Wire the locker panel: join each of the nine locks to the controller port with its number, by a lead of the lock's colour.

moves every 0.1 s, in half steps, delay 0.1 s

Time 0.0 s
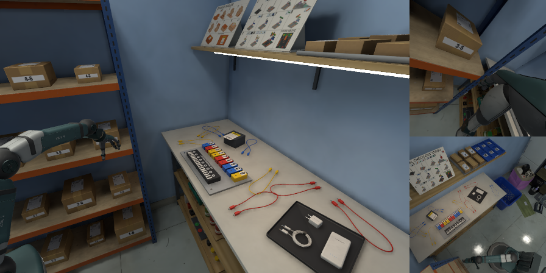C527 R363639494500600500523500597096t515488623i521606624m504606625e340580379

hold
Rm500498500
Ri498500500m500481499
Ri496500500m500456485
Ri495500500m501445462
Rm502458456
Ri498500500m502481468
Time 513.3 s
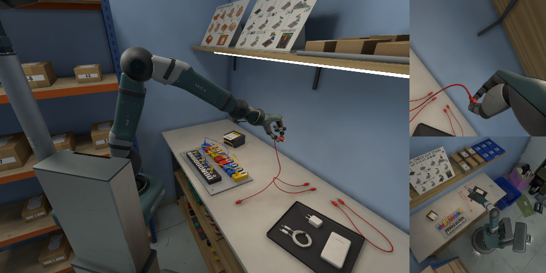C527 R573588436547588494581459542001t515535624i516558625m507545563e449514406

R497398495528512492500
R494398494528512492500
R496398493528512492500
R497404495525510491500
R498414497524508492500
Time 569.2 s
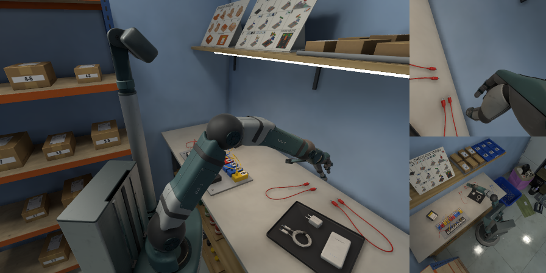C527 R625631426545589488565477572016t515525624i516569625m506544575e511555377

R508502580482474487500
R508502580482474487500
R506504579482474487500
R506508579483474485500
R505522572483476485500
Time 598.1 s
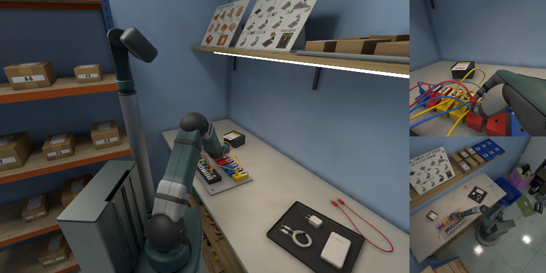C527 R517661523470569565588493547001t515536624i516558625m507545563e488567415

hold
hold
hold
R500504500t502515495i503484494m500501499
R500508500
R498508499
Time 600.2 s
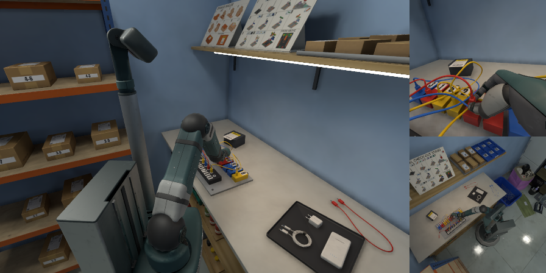C527 R518665522470569566589495546001t517536624i517558625m507545562e489568416

R495504496
R496502500
R497504505
R498504508
hold
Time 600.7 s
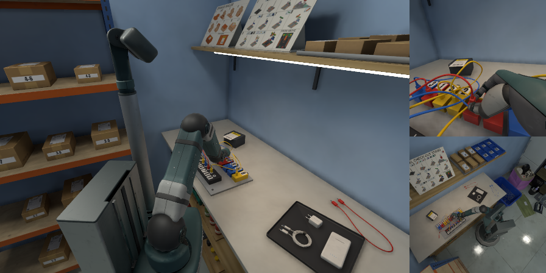C527 R517665522470569566589495546001t516536624i517558625m507545562e488568416

hold
hold
hold
hold
hold
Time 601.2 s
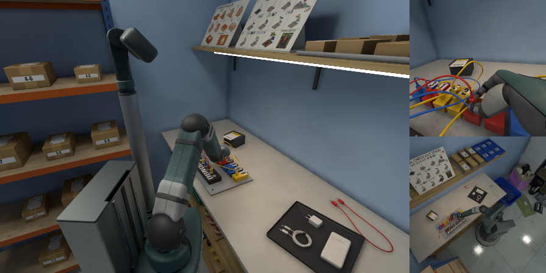C527 R517665522470569566589495546001t516536624i517558625m507545562e488569416

hold
hold
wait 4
R501504498t501519493i503481492
Rt502526489i504475488
Ri504474487
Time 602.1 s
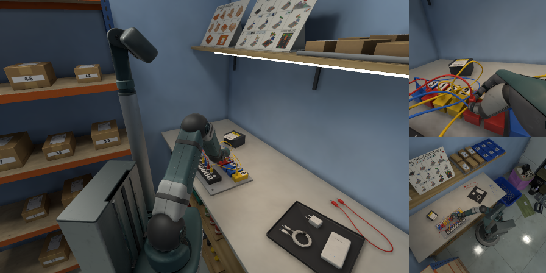C527 R517665522470569566589495546001t516536624i517558625m507545562e489569416

Rt502526488
R500506500
R498510499
R499512497
R499514497
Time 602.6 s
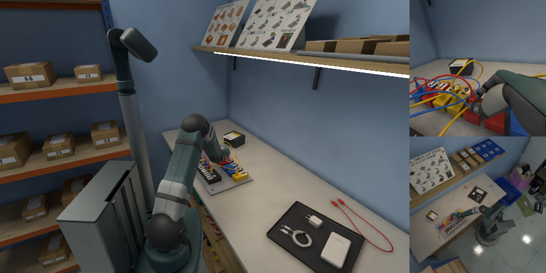C527 R517666522470569566589495546000t516536624i516558625m507545562e489569416

R498514499
R498514499
R498516499
R498518499
hold
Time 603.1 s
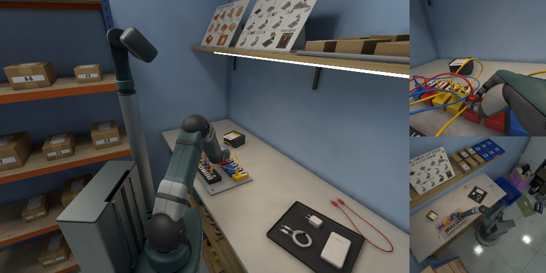C527 R517667522470568566589494546000t518537623i516558625m507545562e489570417

hold
hold
hold
R498506499t501525489i505474488
R500502500t500518493i504481492m500499503
R500500500t498503499i501496498
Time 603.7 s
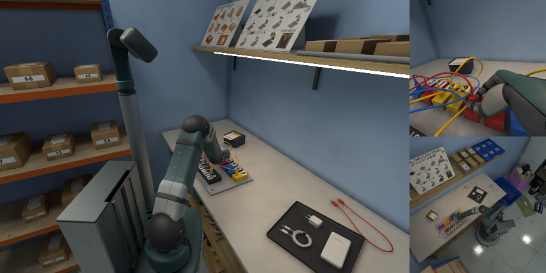C527 R517668522470569566589495546000t518537623i516558625m507545562e489570417

Rt497492501i498506500m500499510
Rt497491501i497508500m500500508
R501498498t497491501i497507501m500500505
R503490495t498492500i499504500m500500502
R503480490i500501500m500500502
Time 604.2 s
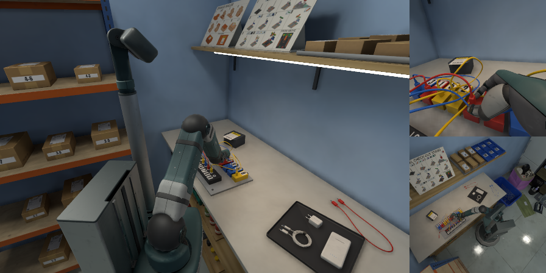C527 R517668522470569566589495546008t516531624i516564625m507544572e489570417

R506466483500502500500t500499500i500499500
R511450478t500502500i500499500
R510432476500502500500m499499501
R509422478500502500500
R507424481
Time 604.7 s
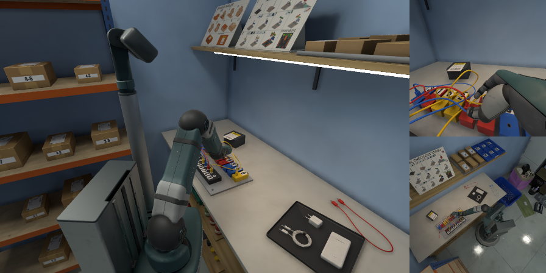C527 R519656517471569566589495544013t515527624i515566625m507544574e487562409

R507432486500502500500
R504452491
R503470495
R501486498
hold
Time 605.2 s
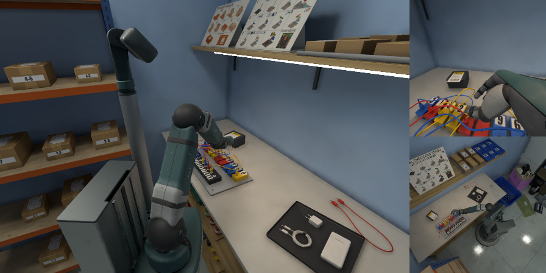C527 R521641514472569567590495543012t515527624i515566625m506543574e485554400

hold
R508500493498502499500t500497500i500503500
R521500484496504498500
R541498471495506497500
R559498458493508496500
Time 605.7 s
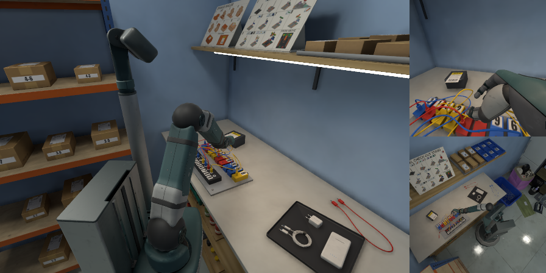C527 R522640513473570566590495542014t515526624i515567625m506543574e485554399

R576498446491510496500
R585498440489512495500
R589498437489512495500
R590500435489512495500
R593500434487512494500
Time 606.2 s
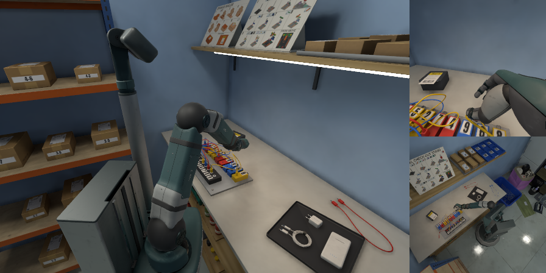C527 R543640498483576562594494534016t514524624i515568625m506543574e489552393

R593498434487512496500
R590498435488512496500
R590498435488512496500
R593498434488512496500
R593500434488512496500
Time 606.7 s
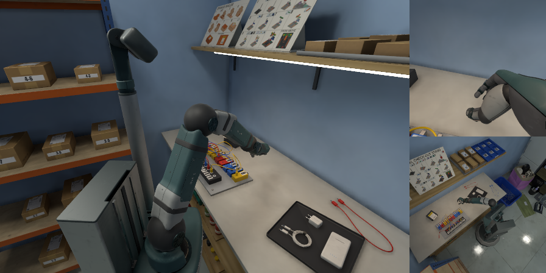C527 R567640481492583555597494524016t514524624i515568625m506543574e495551388

R593500434487512498500
R593500434487510498500
R591498433489510499500
R591500433489510499500
R593500434488510501500
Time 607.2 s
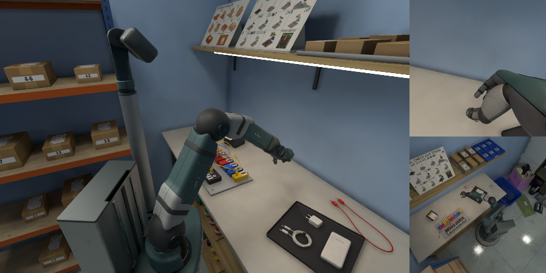C527 R592640463498589546599495514016t514524624i515568625m506543574e504554385

R593500434488508501500
R591498433489508499500
R591498433489508499500
R591500433490508502500
R590502435490506502500
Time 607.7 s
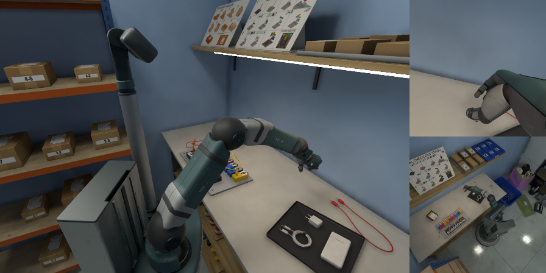C527 R614640448501593537600496507016t514524624i515568625m506543574e516561383

R585512440490504502500
R577524442490504502500
R563544453492502503500
R549556464493500501500
R535564475496500500500
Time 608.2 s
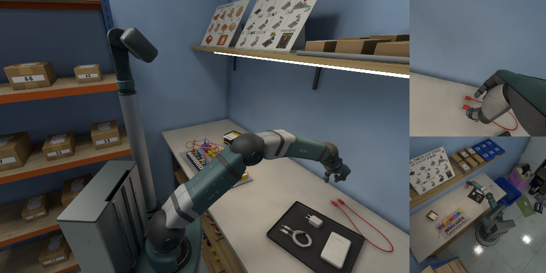C527 R637644432500596528600500503016t514524624i515568625m506543574e530574381

R522566482496498500500
R515566487496498500500
R513562491497498501500
R510550494
R505534494
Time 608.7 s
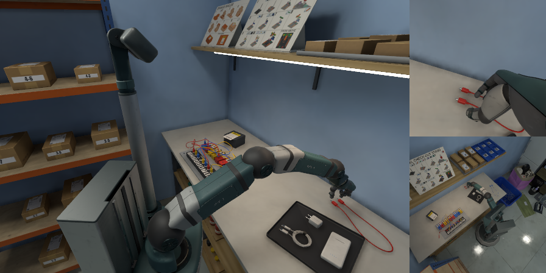C527 R645663426498597523600501504016t515524624i515568625m506543574e538585381

R502514496500500500500
hold
hold
hold
R505506507501498498500
R512516517
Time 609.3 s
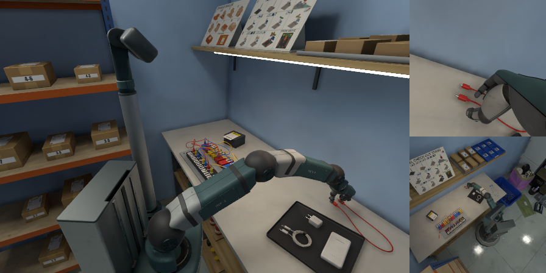C527 R645668425498597522600501504016t515524624i515568625m506543574e539588381

R516532526502498496500
R516542526502496496500
R512538517
R505528507501498498500
R499514502501500498500
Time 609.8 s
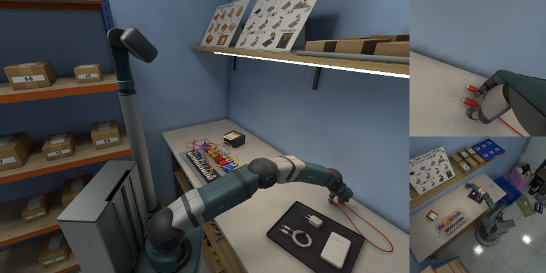C527 R649675431499597523600499507016t515524624i515568625m506543574e542597384

R498504499
R500500500
hold
Rt501505500i500495500
hold
Rt501505500i500495500
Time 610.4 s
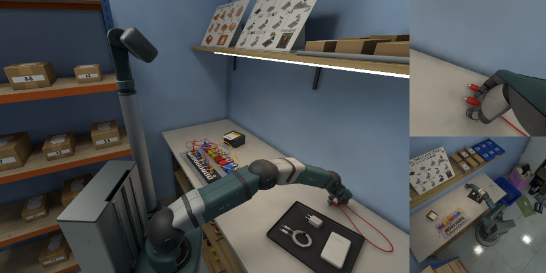C527 R649678431500597523600498507015t515525624i515568625m506543574e543598384

Rt500504500i500495500
Rt500504500i500495500
Ri501494500
Rt500504500i501494500
Rt500504500i501494500
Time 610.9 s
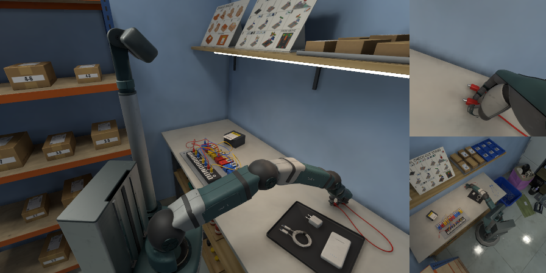C527 R649678431500597523600498507005t515532624i516560626m506543574e543598384

Rt500503499i500496498
Rt501509497i501490496m501500497
Rt501515495i502486494
Rt501515495m500500497
Rt501516495i502485494m500500497
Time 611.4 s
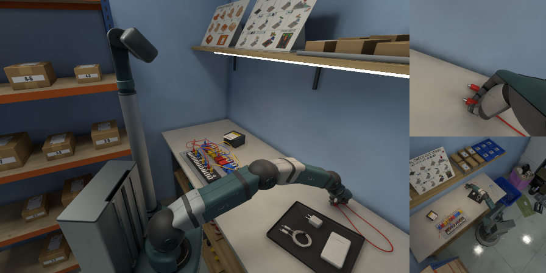C527 R649678431500597523600498507002t515533624i516557625m506543572e543598384

R503500499t501515495m500500497
Ri503485494m500500497
Rm500500497
R500500500
Rm500500497
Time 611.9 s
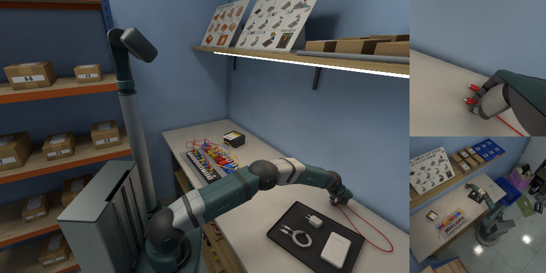C527 R649678431500597523600498507001t515534624i517557625m506543568e543598384

hold
Rm500500497
hold
R500498500
R500490500m500501499
R499478502
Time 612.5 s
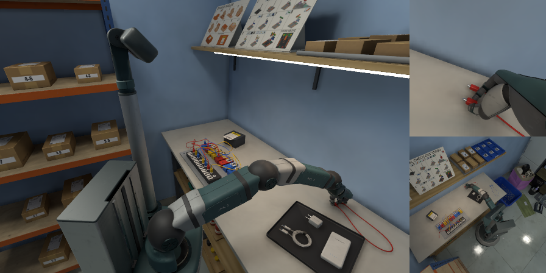C527 R649678431500597523600498507001t515534624i517557625m507544564e543599384

R495462511499496497500
R488446521497492496500
R478436540494484495500
R469430558493478492500
R464428569492476489500
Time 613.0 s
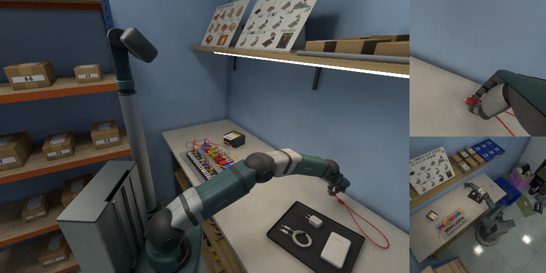C527 R646665438502598520599495516002t515534624i517557625m507544563e540592386

R460428572492474489500
R458430573492474489500
R453434573492474489500
R446440574493474488500t502515495
R439446575493474488500
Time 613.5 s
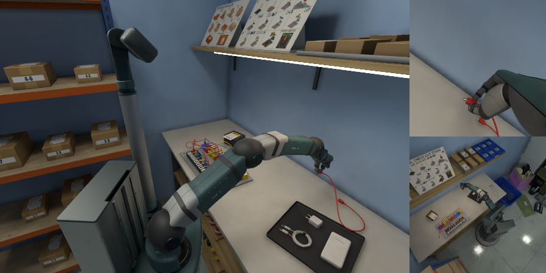C527 R635646457508599514591487540001t516534624i517557625m507544563e531582391

R434454575493474488500
R430460575493474488500
R426466573495474488500
R422470573494474490500
R420472572495474488500
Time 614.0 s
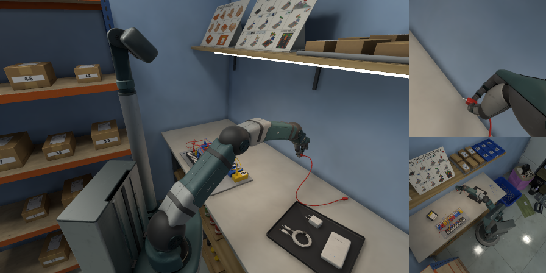C527 R619635474516598511578480560002t516534624i517557625m507544563e521573396

R421472570495472488500
R421472570495472488500
R421474570495474487500
R419474569497474487500
R415476565495474487500
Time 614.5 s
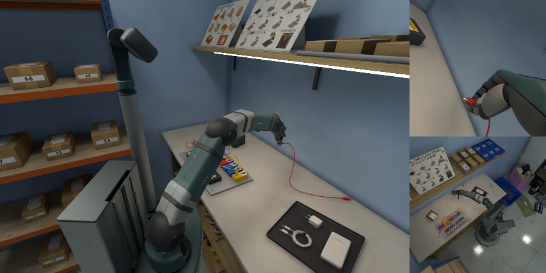C527 R596627495526596511555476580002t516534624i517557625m507544563e510567401

R409480558495472487500
R404482551496472485500
R397490541498474486500
R394496530498474486500
R393500519498474486500
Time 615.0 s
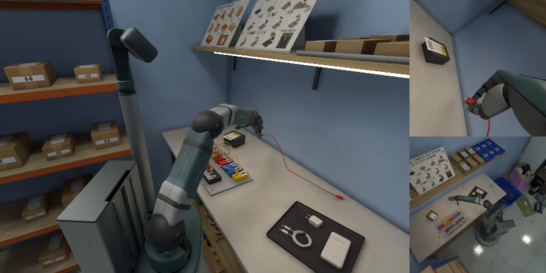C527 R571623509536592516529473592002t516534624i517557625m507544563e499561402

R390504511498474486500
R388508505498474486500
R390510502498474486500
R391512500498474486500
R394516499499474484500
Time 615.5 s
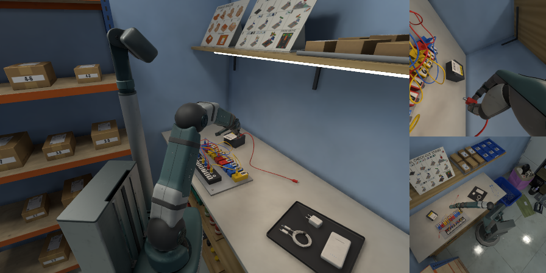C527 R542624511545586524502472596002t516534624i517557625m507544563e487553397

R402524501501474480500
R419532502500474478500
R449544504499478475500
R476556504501482471500
R488568501502484474500
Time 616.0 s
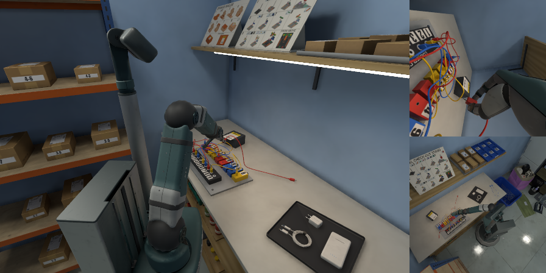C527 R523631511554577535476474594002t516534624i517557625m507544563e480551395

R493576501502488479500
R496576500501492485500
R497574501501494489500
R498566499
R498558499501498498500
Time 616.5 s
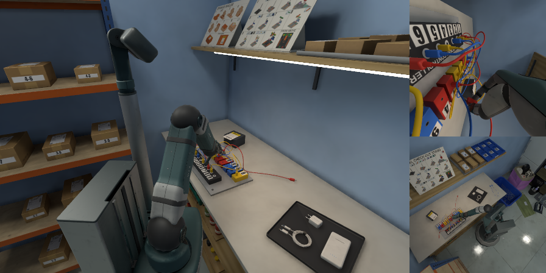C527 R521651512563565542462479590002t516534624i517557625m507544563e482557405

R500542500501500498500
R500528500
R501512498
hold
hold
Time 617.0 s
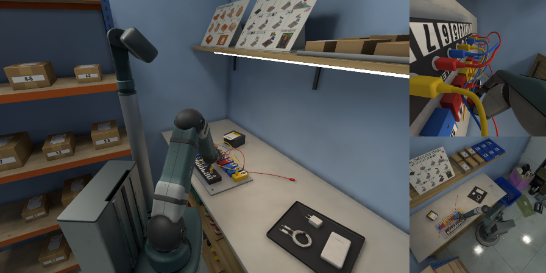C527 R521661512564564542462479590002t516534624i517557625m507544563e484562411

R500500500
hold
R504500502
R507500504
R511502505
R511502505500502500500
hold
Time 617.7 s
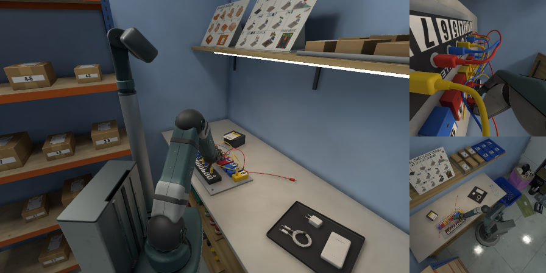C527 R523661513564564542462479590002t516534624i517557625m507544563e485563411

hold
hold
R502506501t501516495i502484494
R502512501
R502512501
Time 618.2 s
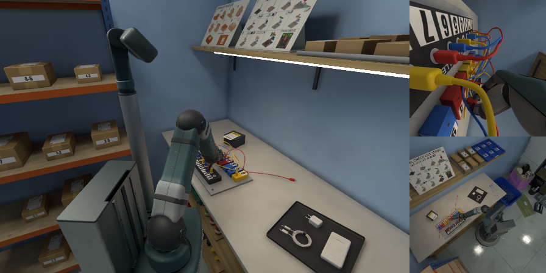C527 R523662513564564541463479590002t516534624i517557625m507544563e485564412

R500508500i502483493
R498506499
R496506498
R496508498
R496508498
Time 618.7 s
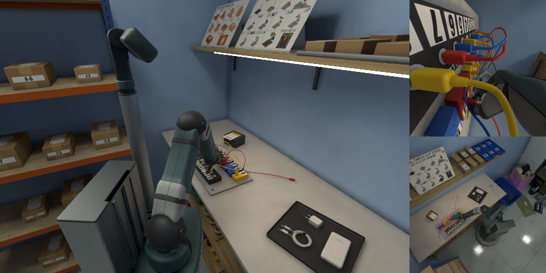C527 R523664513564564542462479590001t516534624i516557625m507544563e486565413

R495506497497500501500
R493504496495500502500
R493502496495500502500
R492502498496500503500
R494500499496500505500
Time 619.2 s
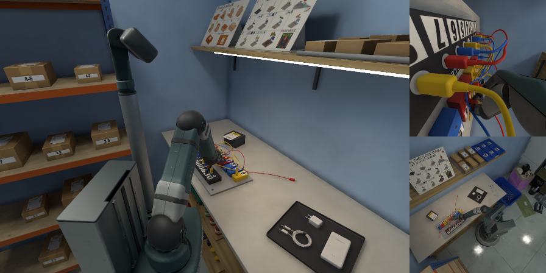C527 R522665513563566540462481591001t514534624i516556625m507544563e485565413

R494500499494500504500
R492502498
R490502497
R491502496
R496500494500500500500
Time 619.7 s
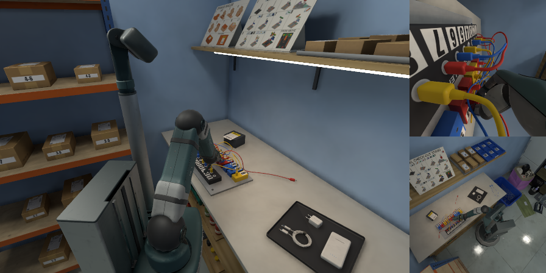C527 R520665512562568538462483591001t513534624i516556625m507544563e484564412

R502500496
R505500498
R504502500
R505502504
hold
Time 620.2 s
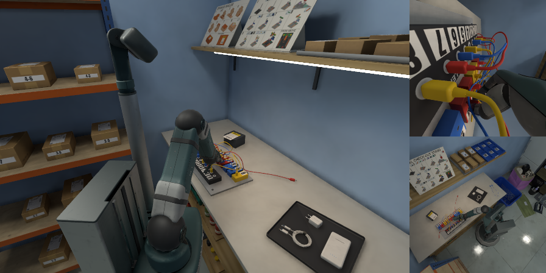C527 R520666512562568538462483591001t514534624i516556625m507544563e485564412

hold
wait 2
R500502500502498496500
R501502498504496493500
R501502498504496491500
R500502500504496491500
